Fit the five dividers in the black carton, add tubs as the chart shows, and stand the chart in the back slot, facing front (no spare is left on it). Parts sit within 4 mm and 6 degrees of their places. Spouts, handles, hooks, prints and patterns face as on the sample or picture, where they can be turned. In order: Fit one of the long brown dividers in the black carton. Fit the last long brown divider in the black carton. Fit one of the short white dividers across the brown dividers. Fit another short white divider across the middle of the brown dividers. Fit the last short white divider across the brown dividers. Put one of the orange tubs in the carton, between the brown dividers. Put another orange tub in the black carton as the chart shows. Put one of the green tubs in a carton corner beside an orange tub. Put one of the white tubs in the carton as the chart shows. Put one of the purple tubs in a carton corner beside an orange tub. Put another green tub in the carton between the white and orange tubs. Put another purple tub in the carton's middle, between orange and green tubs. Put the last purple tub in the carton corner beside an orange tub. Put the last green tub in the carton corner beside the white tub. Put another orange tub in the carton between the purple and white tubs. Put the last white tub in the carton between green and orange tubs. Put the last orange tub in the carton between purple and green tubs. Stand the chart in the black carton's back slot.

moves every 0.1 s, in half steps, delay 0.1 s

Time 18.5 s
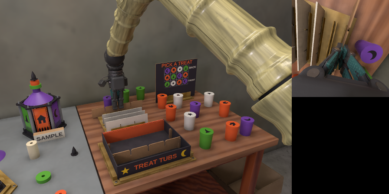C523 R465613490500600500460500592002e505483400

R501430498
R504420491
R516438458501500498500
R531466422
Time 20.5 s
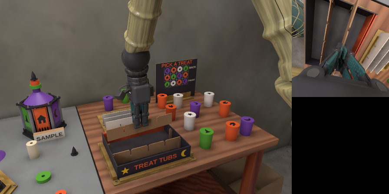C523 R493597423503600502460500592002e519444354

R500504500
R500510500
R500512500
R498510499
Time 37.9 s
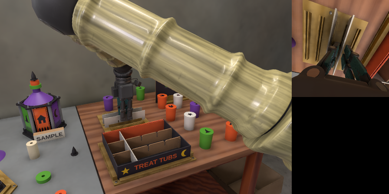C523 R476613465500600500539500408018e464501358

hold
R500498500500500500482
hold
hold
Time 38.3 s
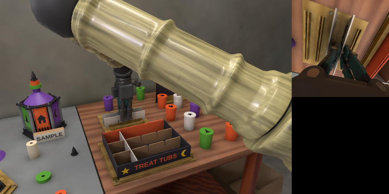C523 R476613465500600500540500408002e464501358

hold
hold
hold
R499480497
R499456497
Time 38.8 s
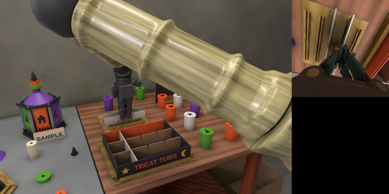C523 R476612465500600500540500408002e464500357

R501432498
R502424497500496500500e510468478
R506442485500486500500e508470474
R510470471498476499500
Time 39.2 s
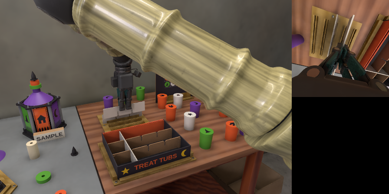C523 R476598464499600500542500409002e467493353

R515488464498468499500
R517496461500464500500
R516498458500462500500
R516500458498462499500
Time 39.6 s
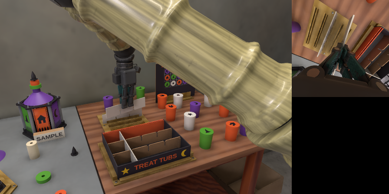C523 R479596457499600500563500422002e470485348

R516498458498462499500e510474475
R516500458498464499500
R516500458498464499500
R518498459500462500500
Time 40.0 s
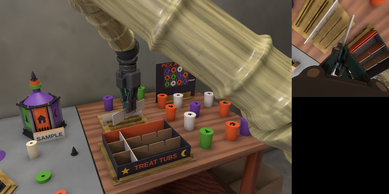C523 R483596447501600499583499444002e473479343

R518498459500462500500
R516498458498464499500e519472479
R515498460498464499500e518474481
R515498460497462501500e522470481
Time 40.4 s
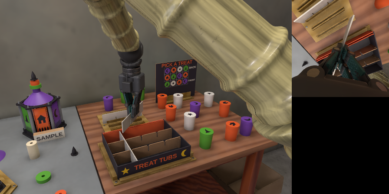C523 R487596438501600499595499470002e478471338

R518498459497462501500
R518498459500464500500
R516498458500464500500
R516500458497462501500
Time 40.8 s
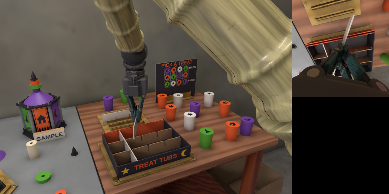C523 R491596429501600499600499498002e484464334

R517500461497462501500e527470489
R517500461498464499500
R514498461498466499500
R514498466499470502500
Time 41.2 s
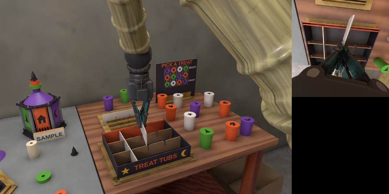C523 R494596420502600498596499527002e490458331

R511506476499480502500
R506514487500488500500
hold
R498502499
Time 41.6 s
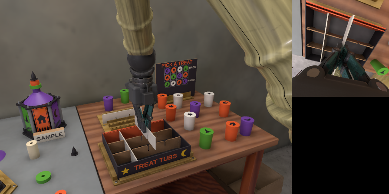C523 R496598416502600498592499540002e493455332

hold
hold
R500504500
R501510498
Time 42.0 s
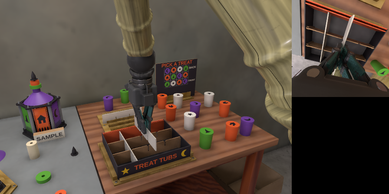C523 R496598416502600498592499540002e493455332

R501510498
R498510499
R498508499
R500508500
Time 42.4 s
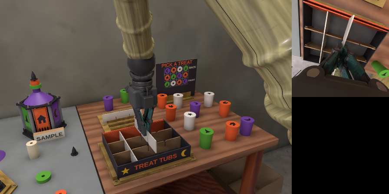C523 R496600416502600498592499540002e493456334

R502508501
R500508500e494506505
R501508498502500501500e496504502
R502510497503500502500
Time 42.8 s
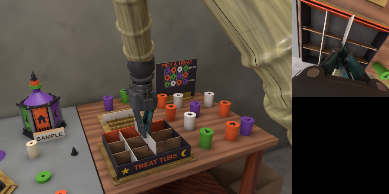C523 R496602416502600498592499540002e492457335

R502512497505500503500
R501514498
R499518497
R498520499
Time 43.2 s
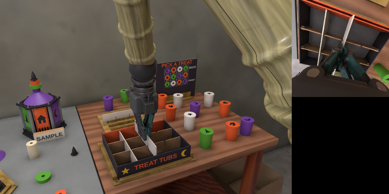C523 R496605416500600500592500540002e493456337

R500520500
R501518498
R501520498
R501520498
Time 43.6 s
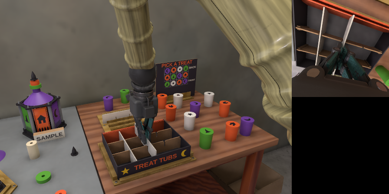C523 R496608416500600500592500540002e492457340

R501528498
R501532498
R500524500
R501516498
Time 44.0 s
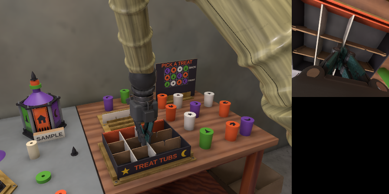C523 R496612416500600500592500540002e492458343

R501514498
hold
hold
R500506500500500500512e492508497
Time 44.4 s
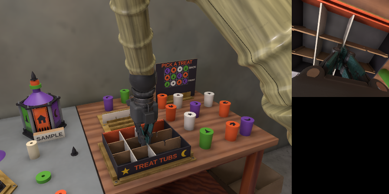C523 R496612416500600501592500540002e492458344

R500502500e493506493
R501498498e498502496
R501490498e501496496
R501474498e503490481
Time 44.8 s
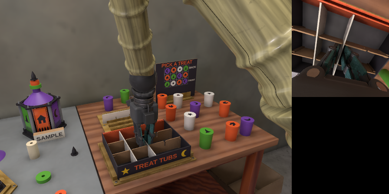C523 R496612416500600501592500540018e491459342

R499456502500502500500e505488465
R494450513500512500500e497494462
R489454527500522500500
R484474538498528499500
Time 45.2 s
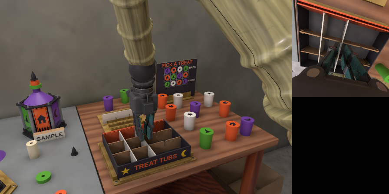C523 R495602418500600501595500532018e491458335

R480490544498534499500
R480498547500536500500
R481496545500536500500
R481496545500538500500e466538511
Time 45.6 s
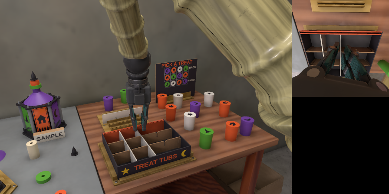C523 R491600429500600500600500505018e484464338

R481498545500538500500
R479498546502536501500
R480496547502536501500
R483496546500536500500
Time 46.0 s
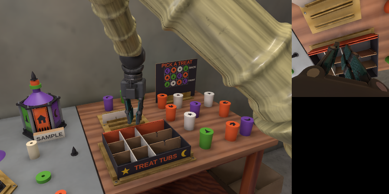C523 R487600439500600500597500477018e478472341

R481496545500536500500e473538518
R480496544500536500500
R480496544500536500500
R481496545502536501500
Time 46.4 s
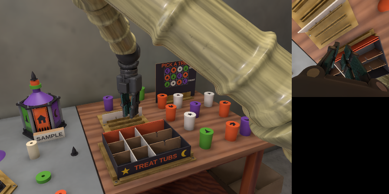C523 R482599449500600499587500451018e473480346

R483496546502538501500
R481496545500538500500e481536524
R480496544500536500500e481538524
R481496545500536500500e486536524
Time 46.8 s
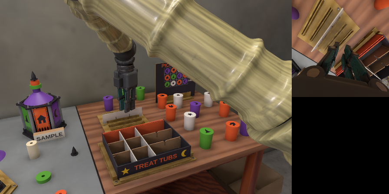C523 R478598459500600499569500428018e469488352

R481496545500536500500
R481496545502536501500
R481496543502534501500
R486496534500526500500
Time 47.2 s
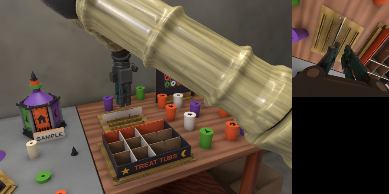C523 R474597470500600500547500412018e468495358

R493498522500518500500
R496500509
hold
hold
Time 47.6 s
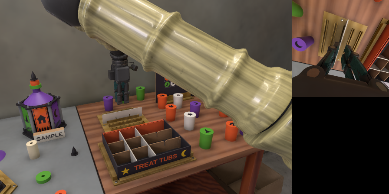C523 R472597473500600499540500408018e467497360

hold
hold
hold
R500516500
R501534503e492522509
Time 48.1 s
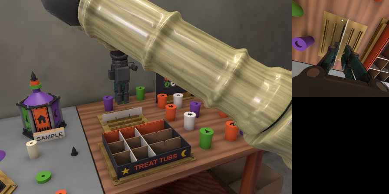C523 R472598473500600500540500408018e467497361

R501542503500502500500
R499542502
R501538498
R503532499
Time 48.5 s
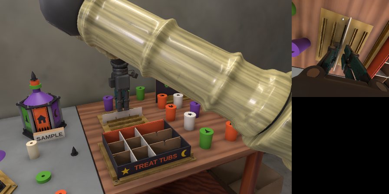C523 R472608473500600500539500408018e466502363

R501528498
R499522497
R498512499
R500502500e495508497
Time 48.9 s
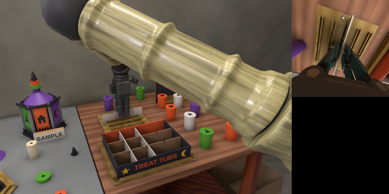C523 R472613473500600500539500408018e465504364

hold
R501498498500500500482
hold
hold
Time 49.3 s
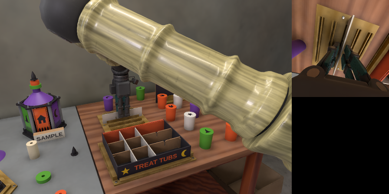C523 R473613473500600500539500408006e465505364

hold
hold
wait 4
R499496497
hold
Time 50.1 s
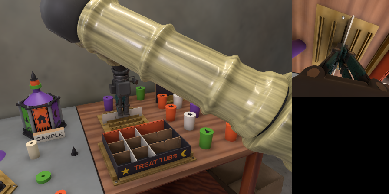C523 R473613473500600500539500408002e465504364

hold
hold
R501480498
R501456498
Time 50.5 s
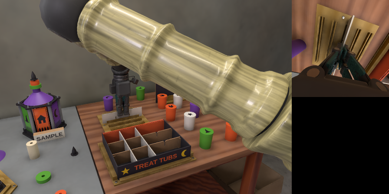C523 R472611473500600500539500408002e465503364

R501432498
R501424496500496500500e509468480
R510442485500486500500
R520470470500476500500
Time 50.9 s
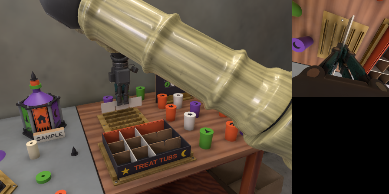C523 R474597472499600500543500410002e467496359

R528486463500468500500
R531494458498464499500
R532498456498462499500
R532500456498462499500e511468476
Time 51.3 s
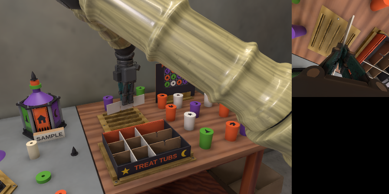C523 R480595463500600499566500425002e471487354

R532500456498462499500e510470475
R530498455500462500500
R532498456500464500500
R532498456498464499500
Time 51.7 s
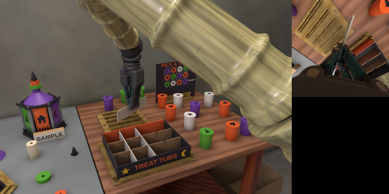C523 R487595453500600499584500446002e475479349

R531498458498462499500
R531498458498462499500e522466481
R532498456498462499500e522468481
R530498455498464499500e527464485
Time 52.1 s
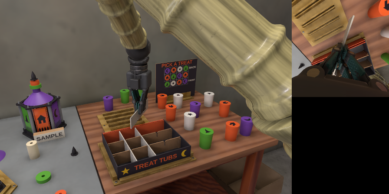C523 R494595444501600499596499473002e480471346

R532498456500464500500e531462487
R532498456499462502500e532462488
R532498456497462501500e534464489
R531500458498464499500
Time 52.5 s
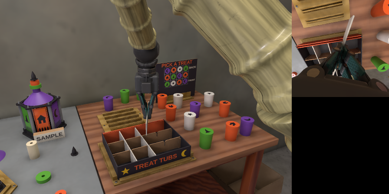C523 R501595434501600498600499502002e488462343

R531500458498464499500
R531498458498462499500
R530498460499464502500
R526500465499470502500
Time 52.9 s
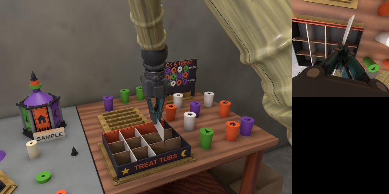C523 R508595425501600498595500530002e497454341

R517506475498480499500
R507512486498490499500
R503510495
hold
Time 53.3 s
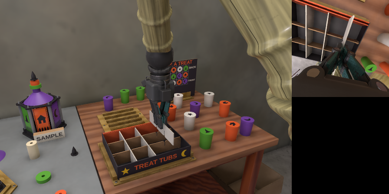C523 R511597422502600497592500539002e501451342

R500498500500500500500
R498498499
hold
hold
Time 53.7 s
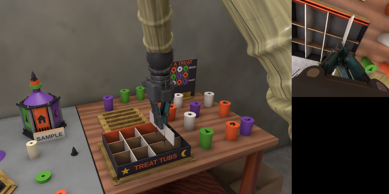C523 R511597422502600497592500539002e501451342

hold
R500500500
hold
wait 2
R500504500
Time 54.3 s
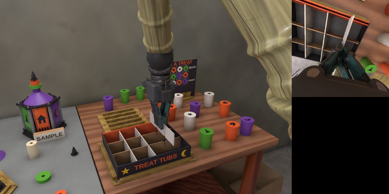C523 R511598422502600497592500539002e501451343

R500510500
R500512500e492506504
R500510500
R498508499
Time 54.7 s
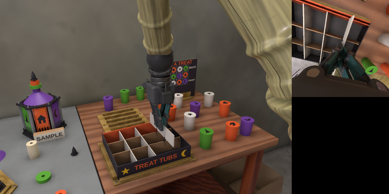C523 R511600422502600497592500539002e500453344

R500508500
R500508500
R500508500
R501508498504500501500
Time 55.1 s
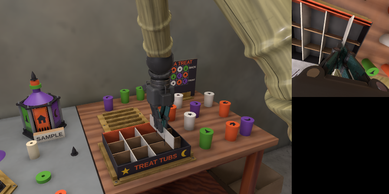C523 R511602422502600497592500539002e499453346

R502510497506500502500
R501512496505500503500
R499514497503500502500
R501516498
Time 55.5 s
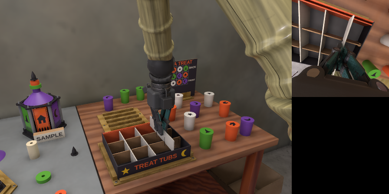C523 R511604422500600500592500539002e501452347

R500520500
R500522500
R500520500
R501520498
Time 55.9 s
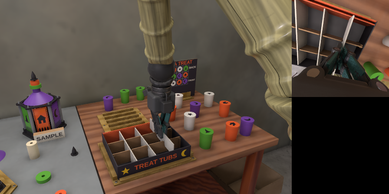C523 R511607422500600501592500539002e501453351

R501520498
R500520500
R500520500
R500520500
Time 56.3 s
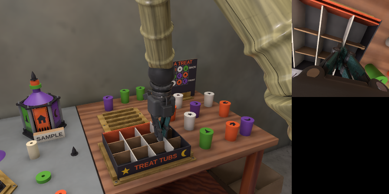C523 R511611422500600501592500539002e501454354

R500520500
R500514500
hold
hold
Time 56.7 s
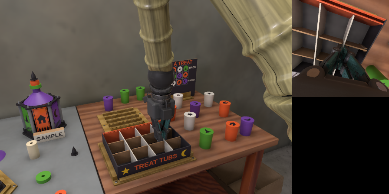C523 R511613422500600500592500539002e501455356

R500506500500500500512e496504499
R500502500
hold
R501494498
